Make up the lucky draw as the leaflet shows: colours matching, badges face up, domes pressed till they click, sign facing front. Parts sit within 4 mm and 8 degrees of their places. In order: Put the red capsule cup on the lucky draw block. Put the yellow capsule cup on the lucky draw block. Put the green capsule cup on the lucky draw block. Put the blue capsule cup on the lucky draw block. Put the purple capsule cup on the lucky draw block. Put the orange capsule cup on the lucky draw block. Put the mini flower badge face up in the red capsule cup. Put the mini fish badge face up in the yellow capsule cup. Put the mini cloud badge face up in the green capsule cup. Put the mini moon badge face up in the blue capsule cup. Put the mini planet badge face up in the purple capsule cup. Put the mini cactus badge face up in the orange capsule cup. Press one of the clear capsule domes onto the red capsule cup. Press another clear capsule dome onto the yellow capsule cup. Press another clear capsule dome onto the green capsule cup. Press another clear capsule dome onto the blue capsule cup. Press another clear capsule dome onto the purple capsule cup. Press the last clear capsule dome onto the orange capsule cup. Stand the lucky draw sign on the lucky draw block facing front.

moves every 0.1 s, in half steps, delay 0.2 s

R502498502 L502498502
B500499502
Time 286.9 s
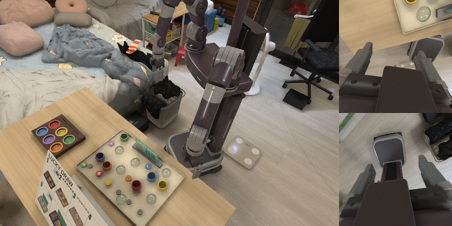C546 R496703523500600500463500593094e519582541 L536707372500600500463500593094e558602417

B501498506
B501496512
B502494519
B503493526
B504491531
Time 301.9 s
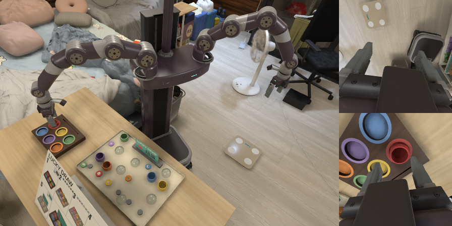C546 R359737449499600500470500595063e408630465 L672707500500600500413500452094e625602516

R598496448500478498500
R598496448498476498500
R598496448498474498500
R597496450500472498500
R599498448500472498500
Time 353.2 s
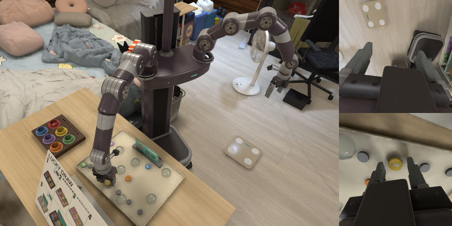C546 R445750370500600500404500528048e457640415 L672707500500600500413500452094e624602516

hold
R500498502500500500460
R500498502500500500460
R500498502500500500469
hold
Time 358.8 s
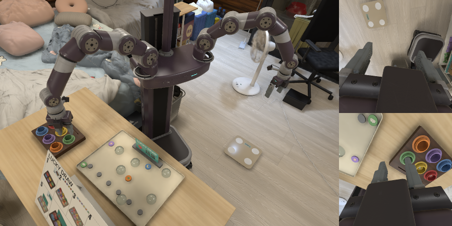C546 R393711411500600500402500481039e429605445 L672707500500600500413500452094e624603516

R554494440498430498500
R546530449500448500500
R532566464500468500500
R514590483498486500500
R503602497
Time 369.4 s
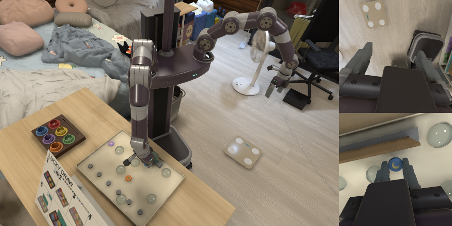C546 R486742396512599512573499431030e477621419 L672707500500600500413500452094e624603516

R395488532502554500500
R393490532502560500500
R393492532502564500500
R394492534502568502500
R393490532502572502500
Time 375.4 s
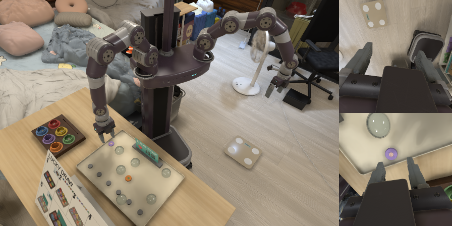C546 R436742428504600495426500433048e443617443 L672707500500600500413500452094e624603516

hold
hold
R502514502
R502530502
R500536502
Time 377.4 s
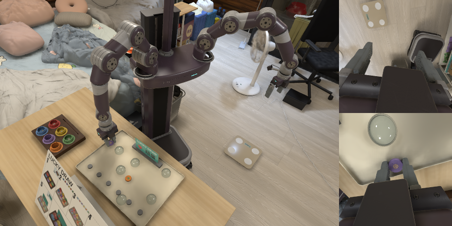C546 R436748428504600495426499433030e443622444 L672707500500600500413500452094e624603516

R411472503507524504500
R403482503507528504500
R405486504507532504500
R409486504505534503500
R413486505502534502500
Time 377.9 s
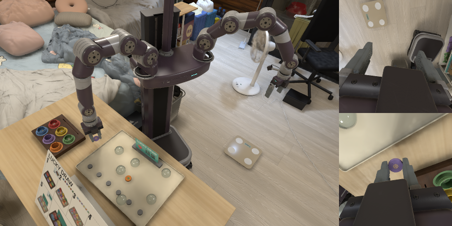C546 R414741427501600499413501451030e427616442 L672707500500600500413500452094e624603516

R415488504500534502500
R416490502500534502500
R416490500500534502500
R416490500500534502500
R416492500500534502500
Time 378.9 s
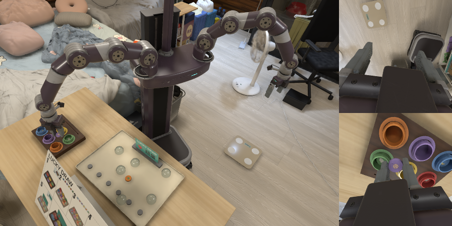C546 R366736426500600497401501513030e410632453 L672707500500600500413500452094e624603516

R453516500495510503500
R476512499497504503500
hold
R500498500
hold
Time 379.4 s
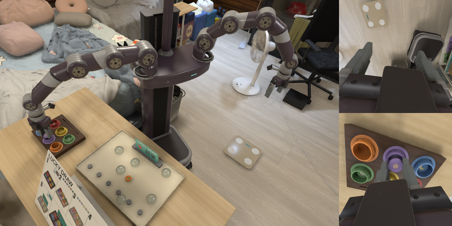C546 R354739426499600493403500522030e407644456 L672707500500600500413500452094e624603516

R502500502
R502508502
R503516503
R503516503
R500508502500500500513
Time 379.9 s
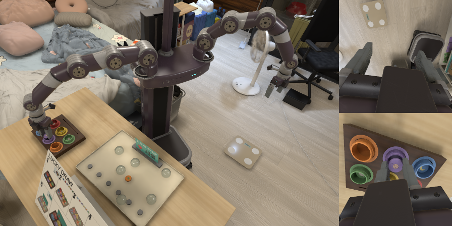C546 R354741426499600493402500522030e407646456 L672707500500600500413500452094e624603516

hold
hold
hold
R504494501
R515482495
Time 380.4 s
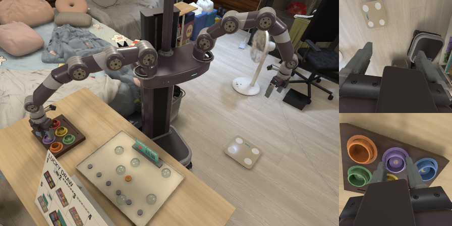C546 R354742426499600493402500522043e407647456 L672707500500600500413500452094e624603516

R531472488500500500505
R554472477500498500500
R577478468500494500500
R593488461502492500500
R597494460502492498500
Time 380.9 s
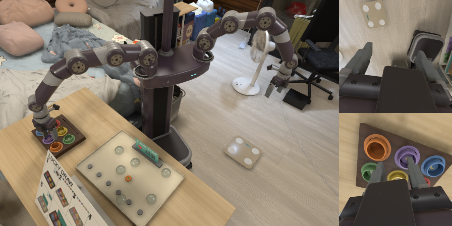C546 R363737423498600493402500521048e409637453 L672707500500600500413500452094e624603516

R599496458503492497500
R599496458500492498500
R597498458500490498500
R599498460502490498500
R599498460502490498500
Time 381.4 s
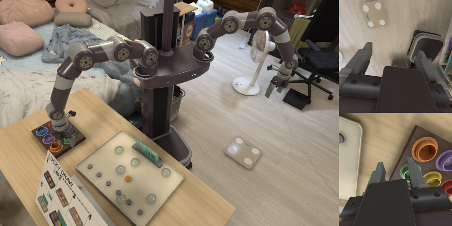C546 R392736410498600495401499512048e423622441 L672707500500600500413500452094e624603516

R599500458502488498500
R597502458502488498500
R597502458501490496500
R599504458501490496500
R599504458502490498500
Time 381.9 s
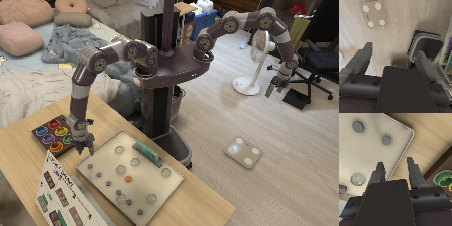C546 R417736400499600497400499503048e435618431 L672707500500600500413500452094e624603516

R597506458502490498500
R597506460500490498500
R599506460500490498500
R599506458500492498500
R595510460500492498500
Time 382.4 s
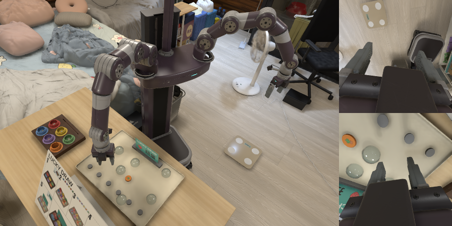C546 R444738389499600499400499494048e452619422 L672707500500600500413500452094e624603516

R588512462500494498500
R570518470500496498500
R547522480
R523514489
hold
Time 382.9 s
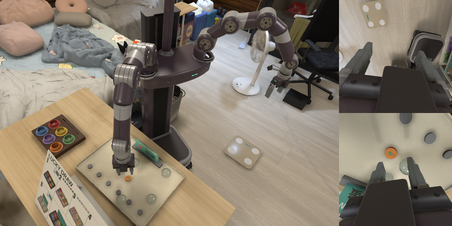C546 R467743379500600500401500488048e470625415 L672707500500600500413500452094e624603516

hold
hold
R498514500500498500500
R498528498
R498534500
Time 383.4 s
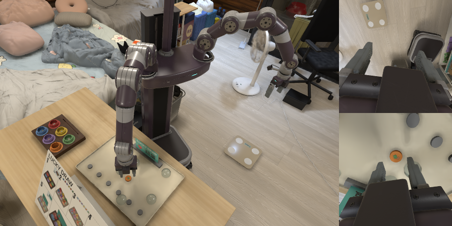C546 R468744378500600500401500488048e471627414 L672707500500600500413500452094e624603516

R498534500
R498524502
R500514502
R500506502
hold
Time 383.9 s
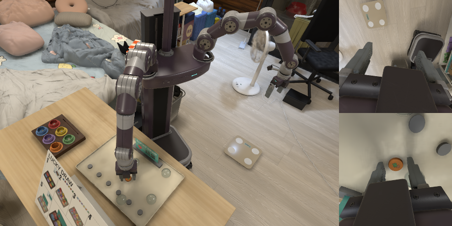C546 R468752378500600500401500487048e471634413 L672707500500600500413500452094e624603516

hold
R500498500500500500460
R500498500500500500460
R498498502500500500460
hold
R500498502
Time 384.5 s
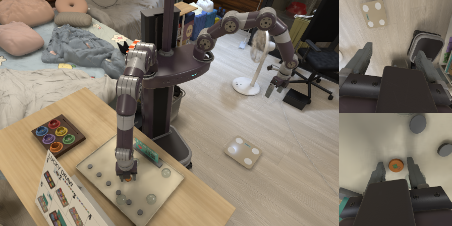C546 R468752378500600500401500487048e471635413 L672707500500600500413500452094e624603516

hold
R500498502498500500490
R500498502498500500490
R500486502500500500490
R500464502
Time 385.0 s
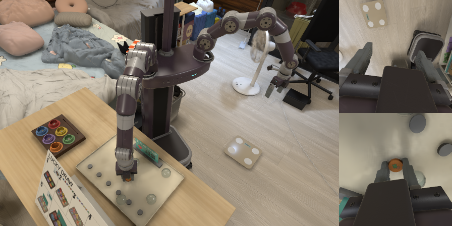C546 R468752378500600499401500487030e471634413 L672707500500600500413500452094e624603516

R484448507500502500500
R460444516500506500500
R435452527502512500500
R413468534502518500500
R400482537500520500500
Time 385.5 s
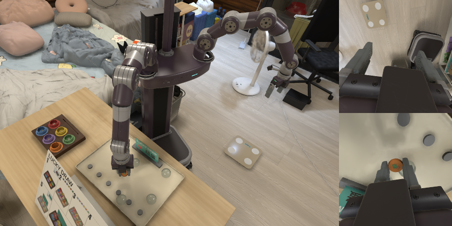C546 R462741380500600499400500491030e468625415 L672707500500600500413500452094e624603516

R397490539500524500500
R399492539502528500500
R399490539502530502500
R397490539502530502500
R397492541500530502500
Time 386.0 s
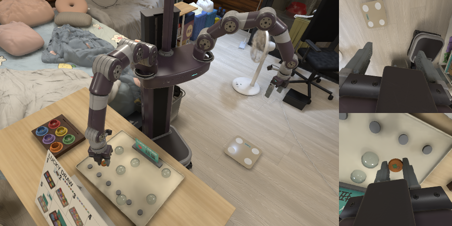C546 R433737390500600500401500516030e447620424 L672707500500600500413500452094e624603516

R397494541500532502500
R397496539502532500500
R397496539502530500500
R397498539500530502500
R399498541500530502500
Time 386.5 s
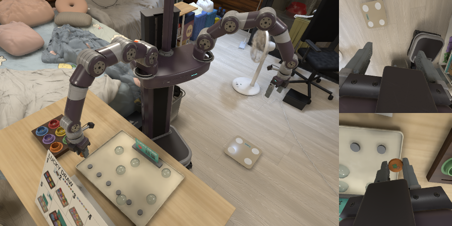C546 R405736401501600500410501544030e431622433 L672707500500600500413500452094e624603516

R399498541500528502500
R399500539500524502500
R401504540502520502500
R415510534502516502500
R437516525500512502500
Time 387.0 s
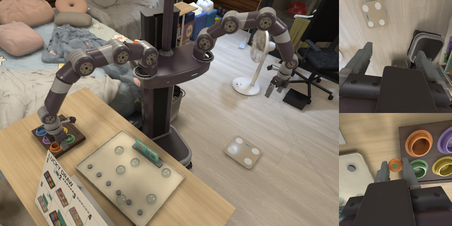C546 R380736410501600500422501563030e420629441 L672707500500600500413500452094e624603516

R464516515
R486508507500502502500
hold
hold
hold
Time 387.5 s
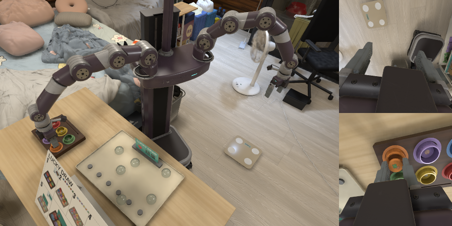C546 R369739414500600500427500568030e414639446 L672707500500600500413500452094e624603516

R500510500
R500520500
R500516500
R502506500500500500513
R502500500
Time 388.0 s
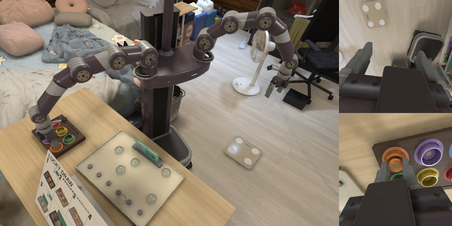C546 R369742414500600500427500568030e414643446 L672707500500600500413500452094e624603516

hold
hold
R502496502
R512484503
R528472502500498500522
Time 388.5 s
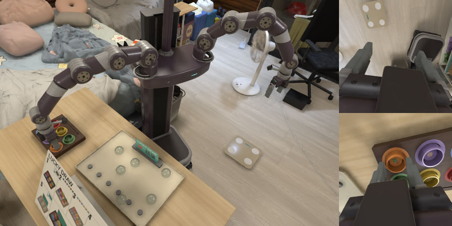C546 R369742414500600500427500568043e414643446 L672707500500600500413500452094e624603516

R555472502500494500500
R579480503500492500500
R591488504500490500500
R598494503500486498500
R600498504500484498500
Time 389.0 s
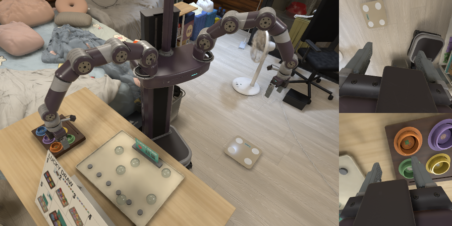C546 R385737414499600500423499564065e420626443 L672707500500600500413500452094e624603516

R600500504500484498500
R600500504500484498500
R600502504500482498500
R600504504500482498500
R600504504500484498500
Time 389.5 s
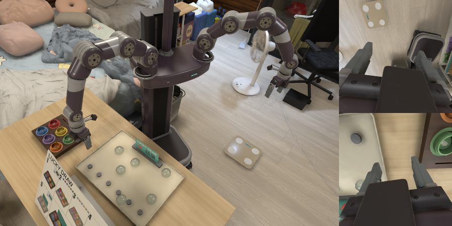C546 R412737415499600500414499551065e432616437 L672707500500600500413500452094e624603516

R600506504500484498500
R598508503498486498500
R595510505498488498500
R589512503500488498500
R569518501
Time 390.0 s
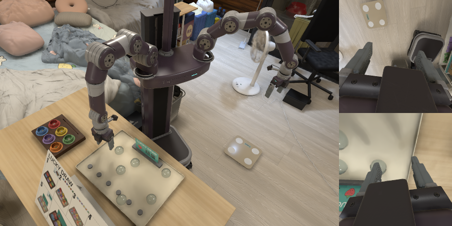C546 R437739416499600500408500540065e443614432 L672707500500600500413500452094e624603516

R547522502500496500500
R522516503
R506504501
hold
hold
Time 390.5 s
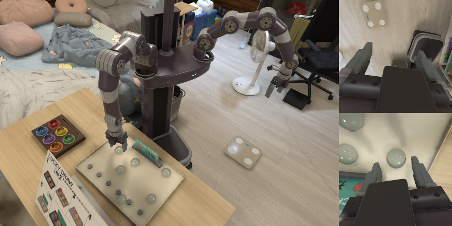C546 R450743416500600500406500535065e453617426 L672707500500600500413500452094e624603516

R498514502
R497528503
R497532503
R500532502
R500524502e500526500
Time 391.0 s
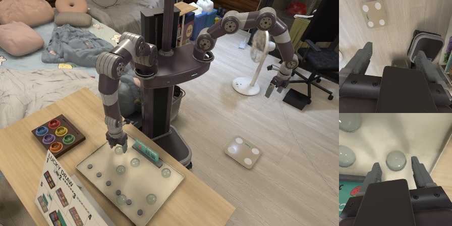C546 R450748417500600500406500535065e452621425 L672707500500600500413500452094e624603516

R500514502e503516507 Le498506502
hold
hold
hold
R498500500500500500460
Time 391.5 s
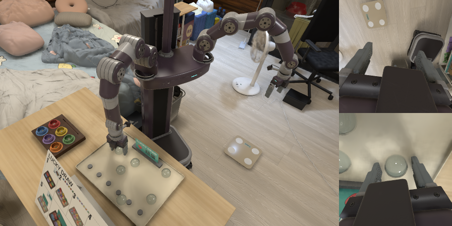C546 R450752417500600500406500535065e453625425 L672707500500600500413500452094e623603517

R498500502500500500460
R500498502500500500460
R500498502500500500490
R489492506500502500490
R471480512500504500490
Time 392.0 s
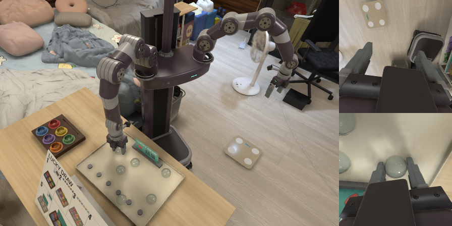C546 R450752417500600500406500535047e453625425 L672707500500600500413500452094e624603516

R449472519500508500500e456472515 Le500502500
R428468529500514500500e438470521 Le500504500
R411472534500520500500e433476543
R400476535500524500500
R397478539500528500500
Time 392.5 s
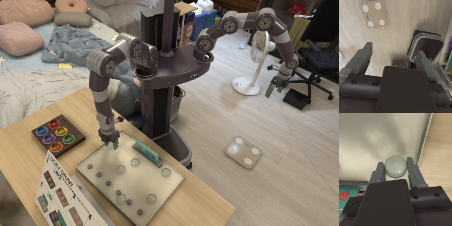C546 R435745423500600500411500545047e440619432 L672707500500600500413500452094e623604517

R395480540500530500500
R395482540502532500500
R395482540502534500500
R397484541502534500500
R397484541502534502500
